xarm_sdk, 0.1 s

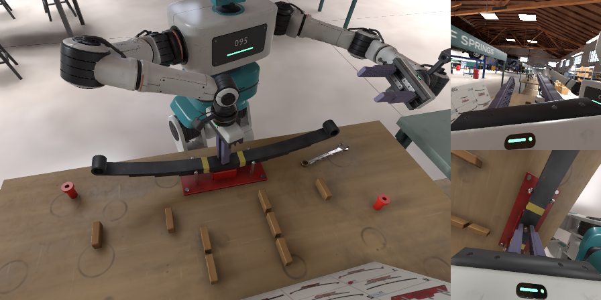R 343 -181 88, -1 2 -100, -100 4 1, 18. L 546 82 392, -13 -96 25, -94 20 27, 62. Base. Camera 795 -484 743, -54 37 -75, 54 84 3
right.set_servo_cartesian([343.4, -180.7, 88.0, 179.3, 1.1, -92.5])
right.set_gripper_position(117)
left.set_servo_cartesian([545.9, 82.3, 392.0, 47.9, -68.3, 32.4])
left.set_gripper_position(415)
base.move(0.0, 0.0, 0.0)

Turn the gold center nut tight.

right.set_servo_cartesian([343.2, -180.5, 88.0, 179.2, 1.1, -92.6])
right.set_gripper_position(185)
left.set_servo_cartesian([546.0, 82.5, 392.2, 47.9, -68.3, 32.4])
